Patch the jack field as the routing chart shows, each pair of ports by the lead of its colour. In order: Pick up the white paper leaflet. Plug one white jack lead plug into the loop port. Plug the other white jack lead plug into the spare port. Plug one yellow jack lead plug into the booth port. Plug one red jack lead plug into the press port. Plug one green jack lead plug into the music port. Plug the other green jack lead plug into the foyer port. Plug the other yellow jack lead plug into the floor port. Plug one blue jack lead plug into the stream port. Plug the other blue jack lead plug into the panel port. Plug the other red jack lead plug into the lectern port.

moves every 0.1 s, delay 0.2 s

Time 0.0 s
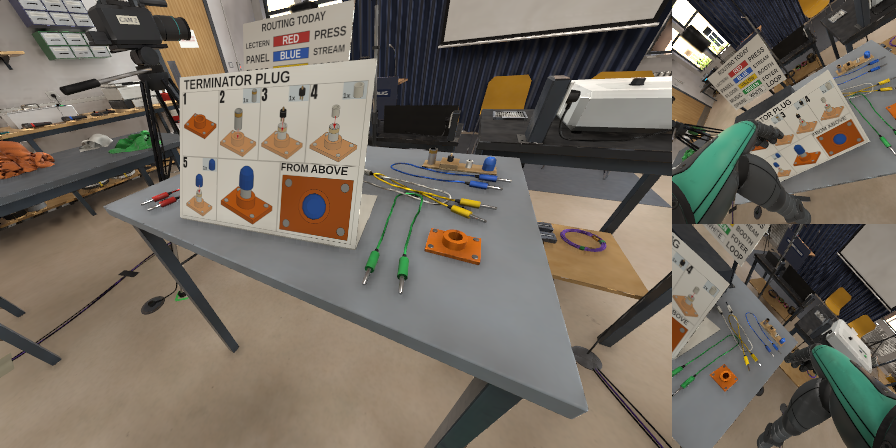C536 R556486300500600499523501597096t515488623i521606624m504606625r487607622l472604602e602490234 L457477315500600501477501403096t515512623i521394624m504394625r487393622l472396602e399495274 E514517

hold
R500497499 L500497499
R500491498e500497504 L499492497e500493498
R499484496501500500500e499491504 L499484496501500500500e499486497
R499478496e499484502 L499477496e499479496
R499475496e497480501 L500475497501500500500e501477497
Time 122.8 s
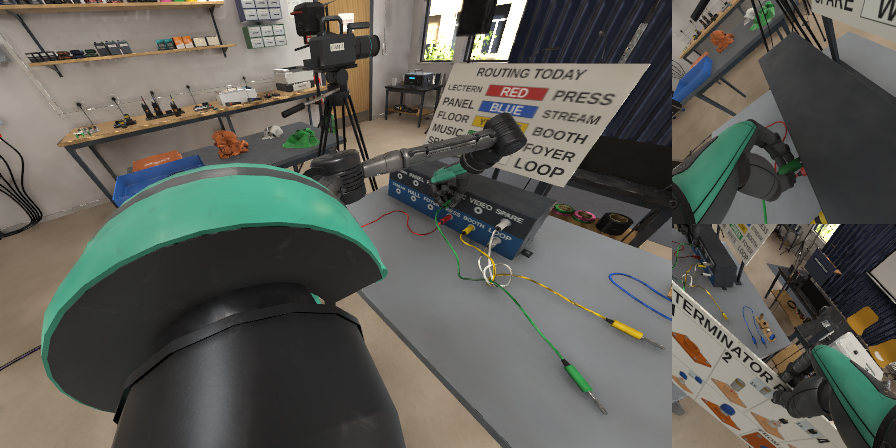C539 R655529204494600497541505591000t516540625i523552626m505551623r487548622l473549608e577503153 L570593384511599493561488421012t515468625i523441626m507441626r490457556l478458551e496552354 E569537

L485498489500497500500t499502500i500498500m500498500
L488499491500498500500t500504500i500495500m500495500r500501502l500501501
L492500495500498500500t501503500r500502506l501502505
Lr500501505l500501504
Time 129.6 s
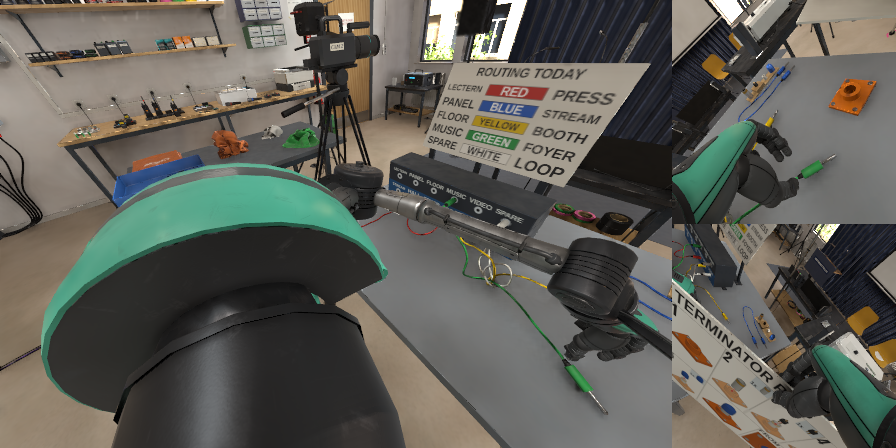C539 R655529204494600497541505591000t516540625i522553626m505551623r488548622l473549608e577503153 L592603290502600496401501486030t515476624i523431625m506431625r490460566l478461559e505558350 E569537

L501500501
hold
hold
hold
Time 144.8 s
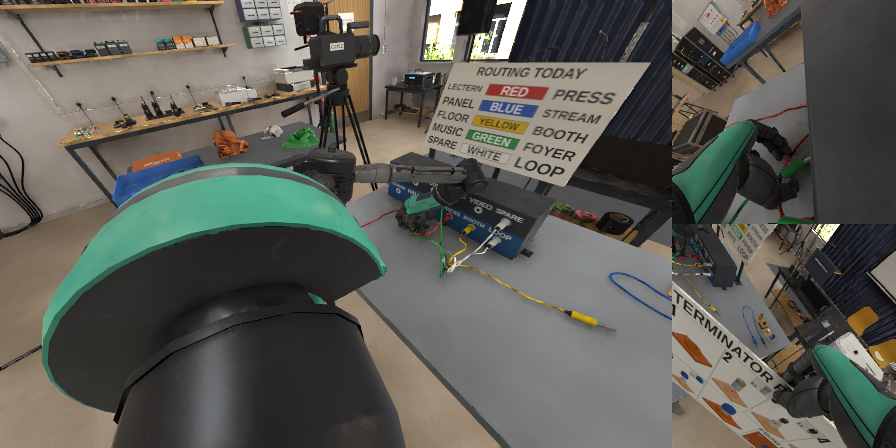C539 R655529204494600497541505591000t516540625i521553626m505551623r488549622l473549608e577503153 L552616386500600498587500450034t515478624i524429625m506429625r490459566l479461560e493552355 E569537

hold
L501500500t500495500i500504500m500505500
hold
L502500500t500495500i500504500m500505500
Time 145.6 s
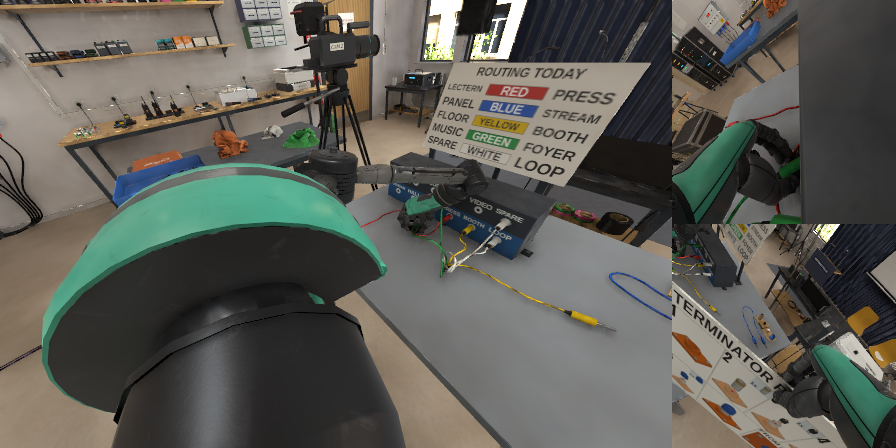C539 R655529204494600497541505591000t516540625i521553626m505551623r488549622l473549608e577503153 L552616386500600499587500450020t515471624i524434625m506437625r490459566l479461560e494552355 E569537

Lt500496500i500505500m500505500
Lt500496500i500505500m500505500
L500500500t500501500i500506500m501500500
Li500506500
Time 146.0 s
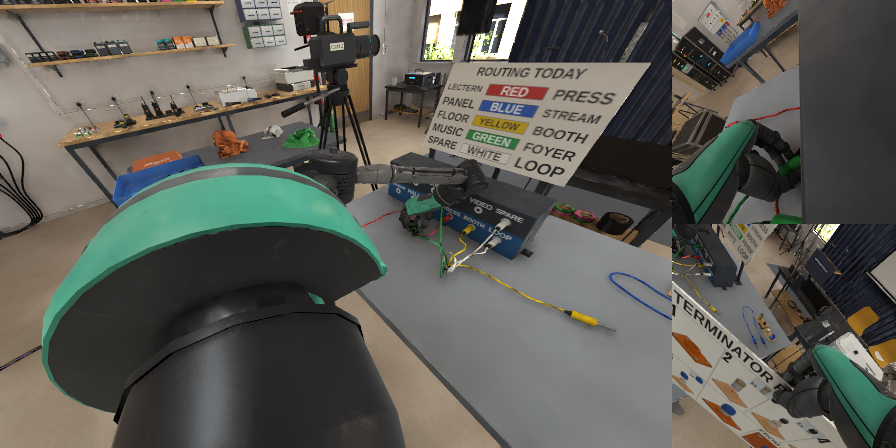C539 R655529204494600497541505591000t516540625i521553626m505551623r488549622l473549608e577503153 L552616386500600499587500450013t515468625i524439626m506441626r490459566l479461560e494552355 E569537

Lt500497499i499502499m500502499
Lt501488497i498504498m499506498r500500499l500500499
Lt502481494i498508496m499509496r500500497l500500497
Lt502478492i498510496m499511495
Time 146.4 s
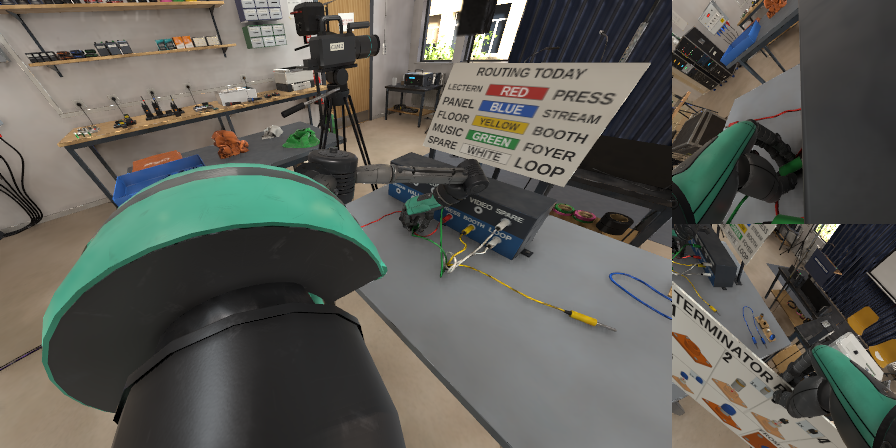C539 R655529204494600497541505591000t516540625i521553626m505551623r488549622l473549608e577503153 L552616386500600499587499450011t515468624i524441626m506442626r490459565l479461560e494552355 E569537

Rt502533483r500497499 Lr500500497l501500497
Lr500500497l501499497
Lt502480493
L499497499r500500497l500500498
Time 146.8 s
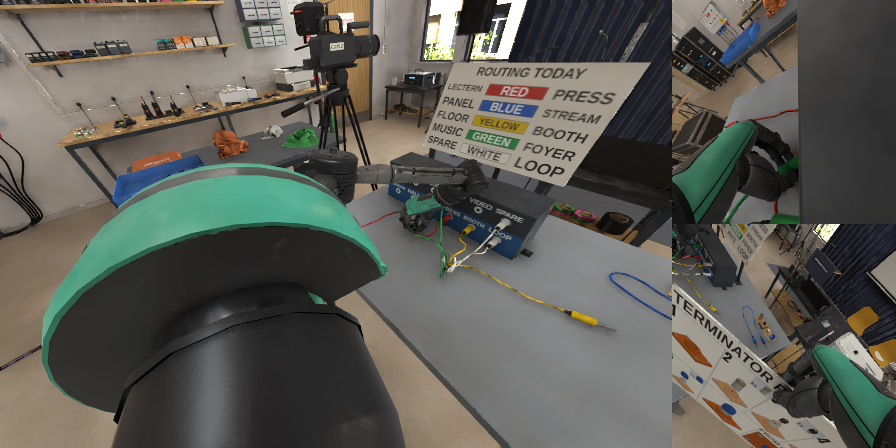C539 R655529204494600497541505591000t516540625i521553626m505551623r488549622l473549608e577503153 L552616386500600499587499450009t515466624i523441625m506443625r490460561l479461556e494552355 E569537

L499490498l500500498
L497481498r500499497l500500498
L495474499500502500500
L490473502501504500500l500499499
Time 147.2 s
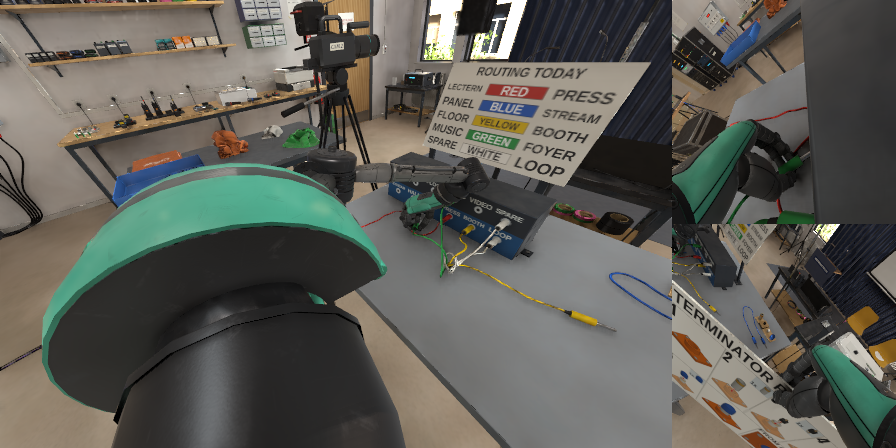C539 R655529204494600497541505591000t516540625i521553626m505551623r488549622l473549608e577503153 L552613386500600499587499450009t515466624i523441625m506443625r490459558l479460553e492551355 E569537

L486479507501507499500
Rr501496498 L482486512501509499500r499499499l500499499
L480492515501511499500
L480495516501511499500
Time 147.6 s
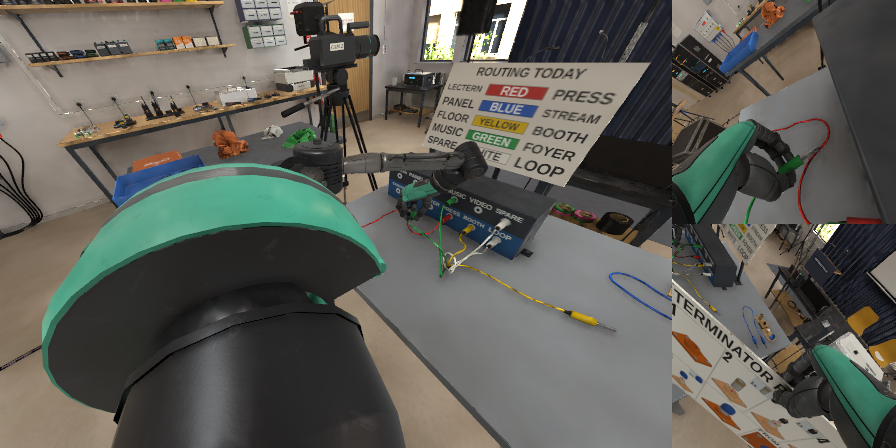C539 R655529204494600497541505591000t516540625i521553626m505551623r488549622l473549608e577503153 L547604388501600500582499443009t515466624i523441625m506443625r490458557l478459552e485547357 E569537

L480497516501511499500
L480496517501511499500
L478497519501510499500
L477498521501509499500
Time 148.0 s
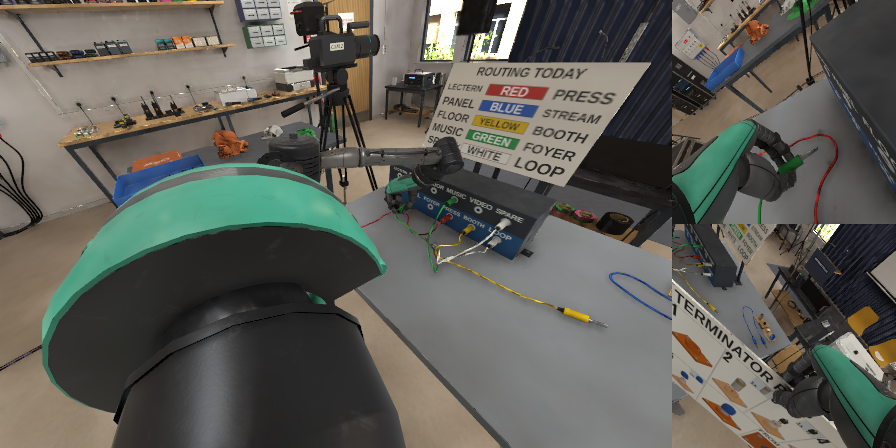C539 R655529204494600497541505591000t516540625i521553626m505551623r488549622l473549608e577503153 L539602395502600501572500431009t515466624i523441625m506443625r490458556l478459551e474544357 E569537

L477500523501507499500
L477501523501506499500
L477501523501505499500
L478501522501505500500
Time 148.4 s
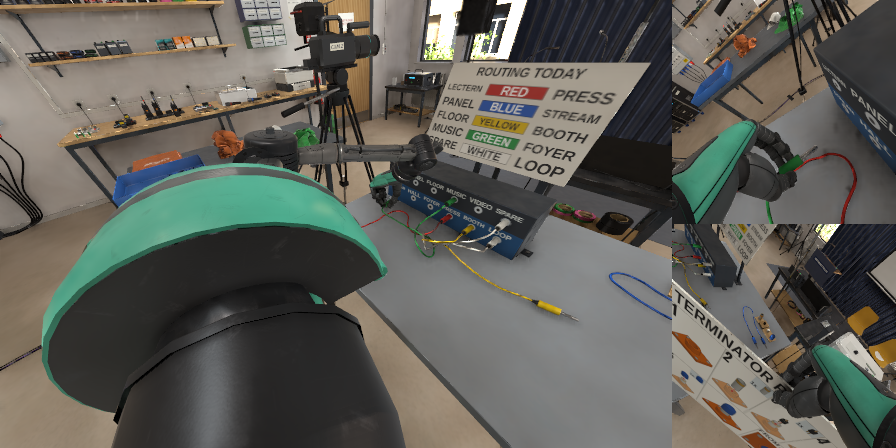C539 R655529204494600497541505591000t516540625i521553626m505551623r488549622l473549608e577503153 L530602404503600502564500423009t516466624i523441625m506444625r490458556l478459551e465541356 E569537

L480501521500505500500
L483501518500504500500
L487500514501503499500t499479492m500508496r500499499l500499499
L491500508
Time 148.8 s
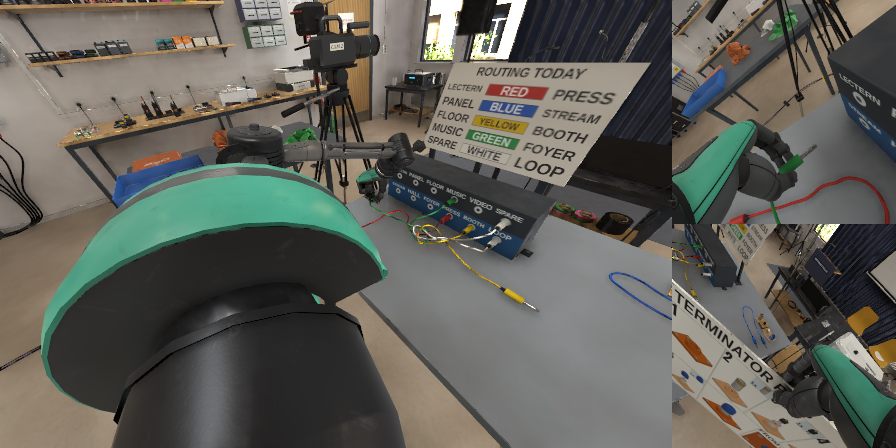C539 R655529204494600497541505591000t516540625i521553626m505551623r488549622l473549608e577503153 L523603413504600503559500419009t517467624i523441625m506444625r490458556l478459551e459538355 E569537

L495500504
hold
hold
hold
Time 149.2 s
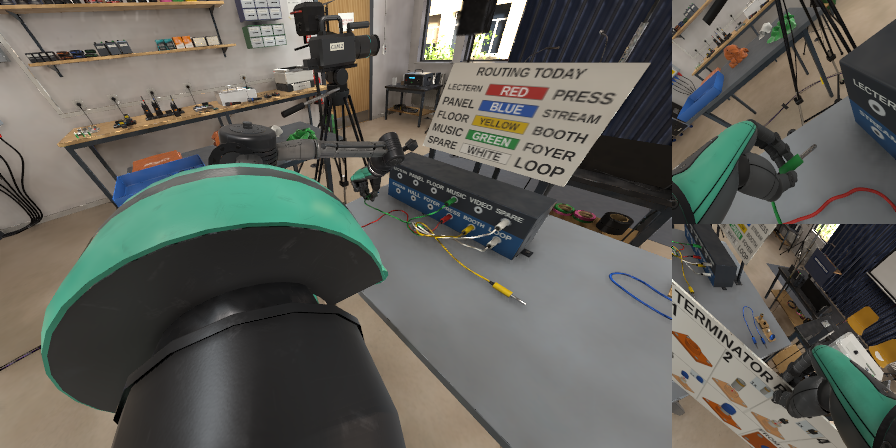C539 R655529204494600497541505591000t516540625i521553626m505551623r488549622l473549608e577503153 L520603415504600503558500418009t517467624i523441625m506444625r490457556l478458551e458538354 E569537

hold
hold
L504500495
L510499489
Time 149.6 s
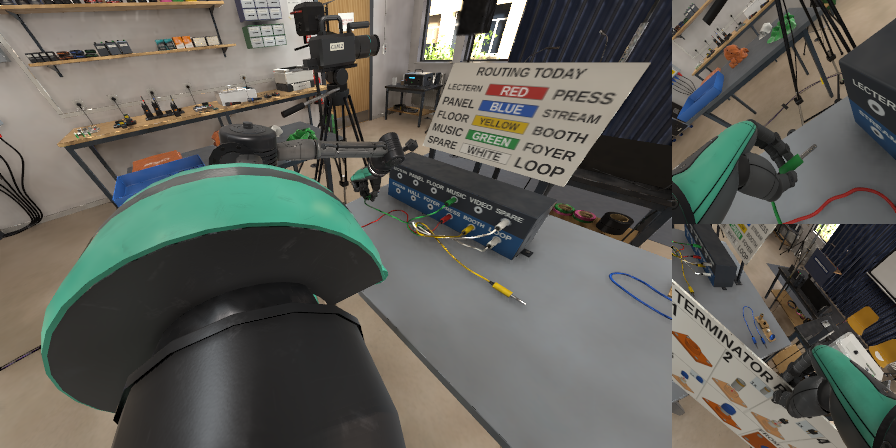C539 R655529204494600497541505591000t516540625i521553626m505551623r488549622l473549608e577503153 L521603415504600503558500419009t517467624i523441625m506444625r490457556l478458551e458538354 E569537

L518499483
L522499480
L524499477
L525499475
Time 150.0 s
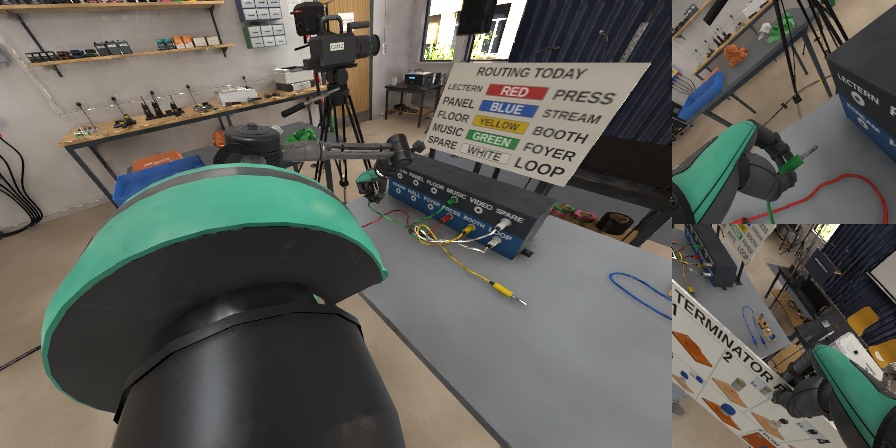C539 R655529204494600497541505591000t516540625i521553626m505551623r488549622l473549608e577503153 L527603409505600504558500419009t516466624i523441625m506443625r490457556l478458551e461539355 E569537

L526501475
L526503475
L525505477e519505503
L523507478
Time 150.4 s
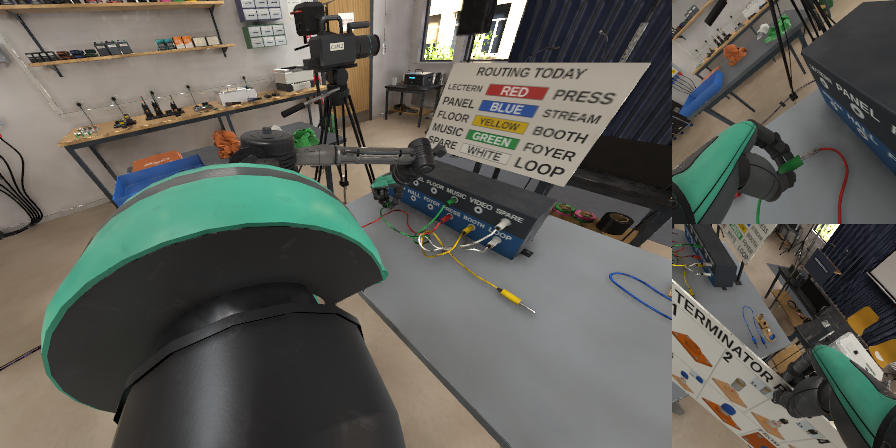C539 R655529204494600497541505591000t516540625i521553626m505551623r488549622l473549608e577503153 L537603399505600504558500419009t515466624i523441625m507442625r490457556l478458551e467542356 E569537

L520508482
L516509484499501500500
L512507489
L509505492
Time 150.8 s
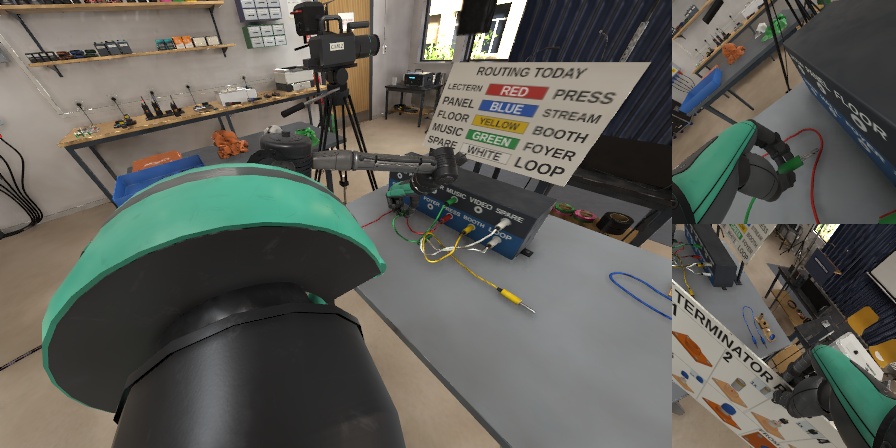C539 R655528204494600497541505591000t516540625i521553626m505551623r488549622l473549608e577503153 L545607391505600503558500418009t514466624i523441625m507442625r490457556l478458551e474544357 E569537

hold
L501500498
hold
hold
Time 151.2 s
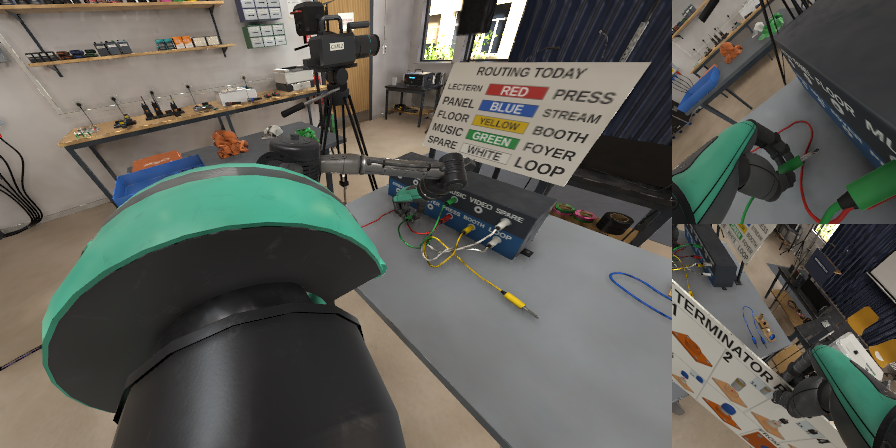C539 R655528204494600497541505591000t516540625i521553626m505551623r488549622l473549608e577503153 L548608389505600503557500418009t514466624i523441625m507442625r490457556l478458551e476545357 E569537

hold
L504500503
L509500507500499500500
L515499510500498500500t502480493m499511495
L517499512
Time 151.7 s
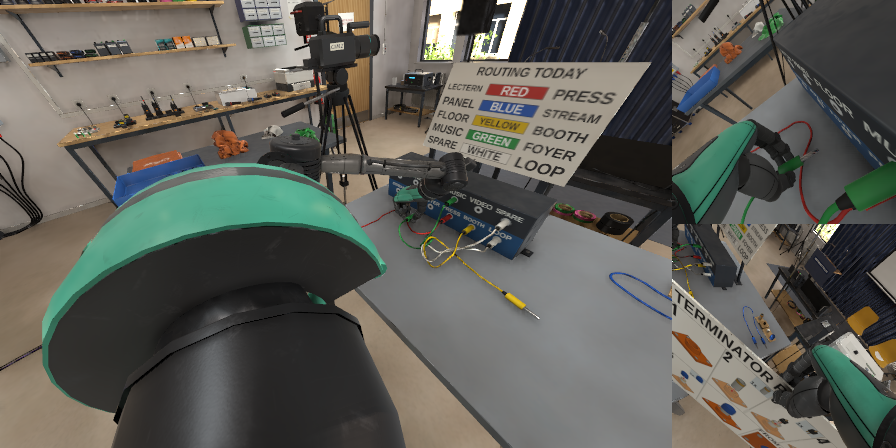C539 R655528204494600497541505591000t516540625i521553626m505551623r488549622l473549608e577503153 L550608390505600503558499418009t514466624i523441625m507442625r490457556l478458551e478546357 E569537

L516499511501499500500
L513499509501499500500
L507499505
hold
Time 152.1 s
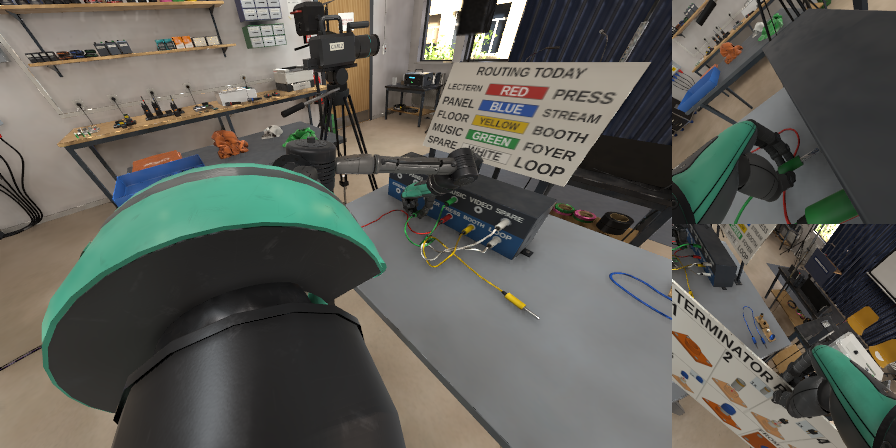C539 R655528204494600497541505591000t516540625i521553626m505551623r488549622l473549608e577503153 L556608394504600503559500419009t514466624i523441625m506442625r490457556l478458551e485548356 E569537

hold
hold
L500500501
L502501502t503480493
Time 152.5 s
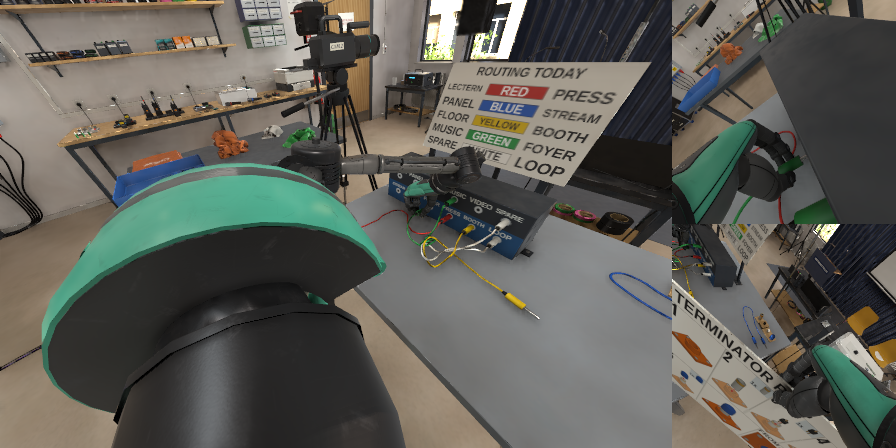C539 R655528204494600497541505591000t516540625i521553626m505551623r488549622l473549608e577503153 L557608395504600503559500420009t514466624i523441625m506442625r490457556l478458551e486548356 E569537

L504501503
L504500503
L504499503
L499499500
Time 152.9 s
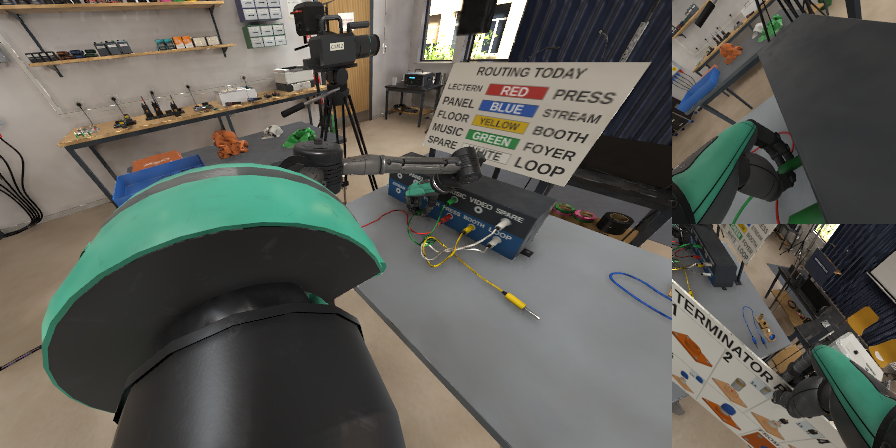C539 R655528204494600497541505591000t516540625i521553626m505551623r488549622l473549608e577503153 L558608396504600503560500420009t514466624i523441625m506442625r490457556l478458551e488548356 E569537

hold
hold
hold
hold
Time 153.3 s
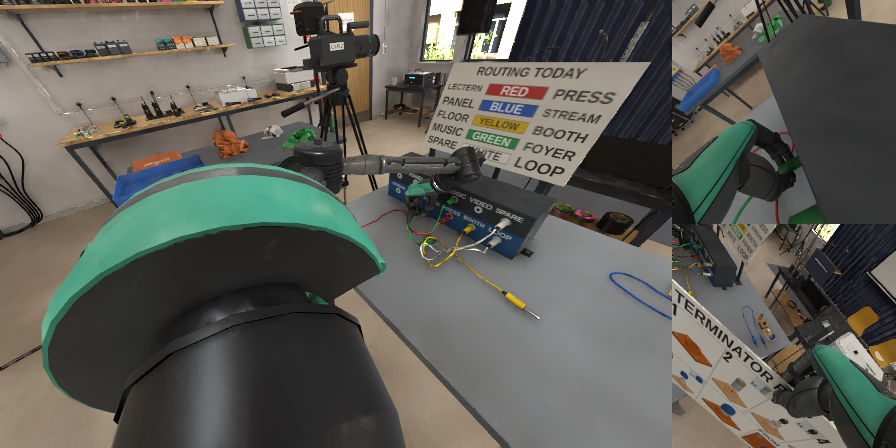C539 R655528204494600497541505591000t516540625i521553626m505551623r488549622l473549608e577503153 L557608395504600503559500420009t515466624i523442625m506442625r490457556l478458551e487548356 E569537

hold
L498500498
L497499497499499500500
hold
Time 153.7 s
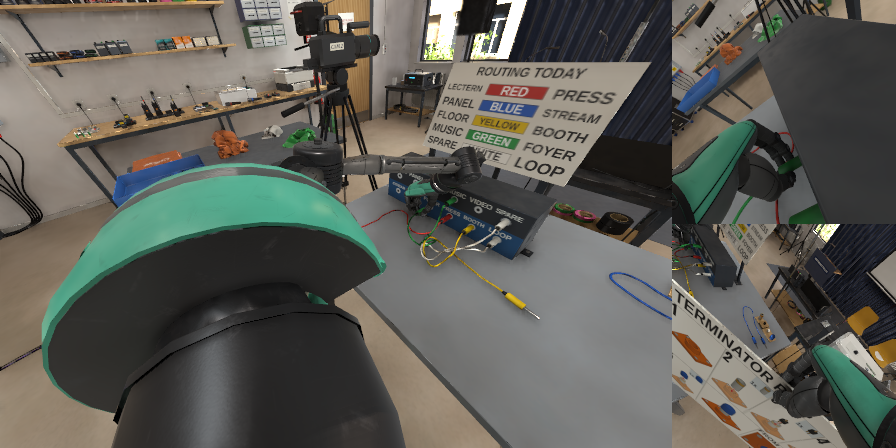C539 R655528204494600497541505591000t516540625i521553626m505551623r488549622l473549608e577503153 L557608395504600503559500420009t515466624i523441625m506442625r490457556l478458551e487548356 E569537

L499498499t504480493i499509497
L499498499
hold
hold
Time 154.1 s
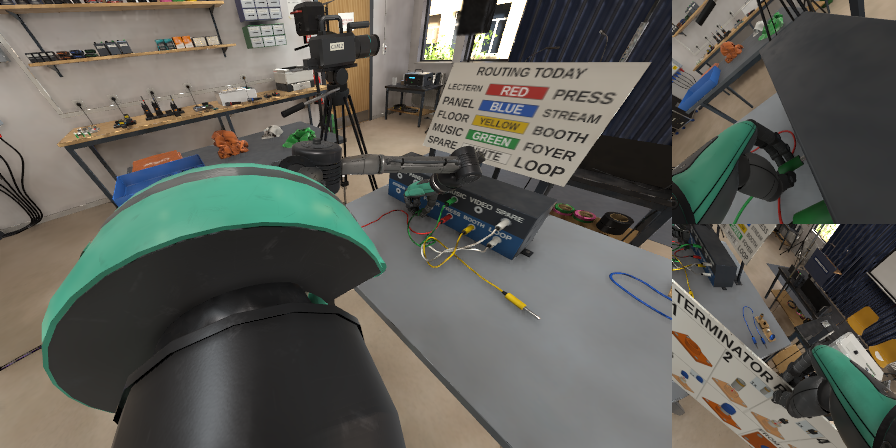C539 R655528204494600497541505591000t516540625i521553626m505551623r488549622l473549608e577503153 L557608394504600503560499420009t516466624i524441625m506442625r490457556l478458551e487548356 E569537

hold
L501500501
L502500502
L503499503
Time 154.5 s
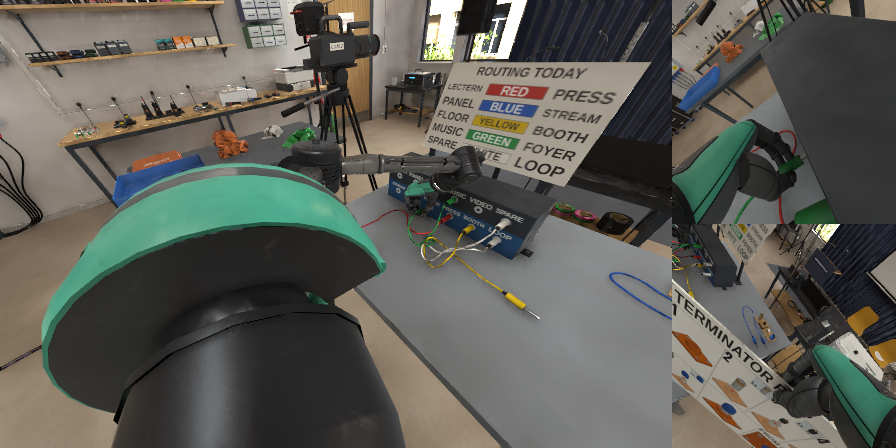C539 R655528204494600497541505591000t516540625i521553626m505551623r488549622l473549608e577503153 L557608395504600503560499420009t516466624i524441625m506443625r490457556l478458551e487548356 E569537

L504499503
L504499502
L499499499
hold
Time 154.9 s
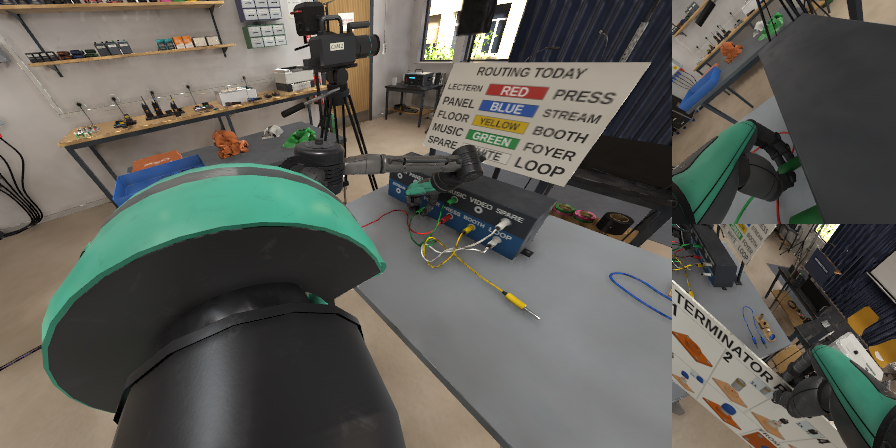C539 R655528204494600497541505591000t516540625i521553626m505551623r488549622l473549608e577503153 L558607396504600502560499420009t515466624i524442625m506442625r490457556l478458551e488548356 E569537

hold
hold
L500500500
hold
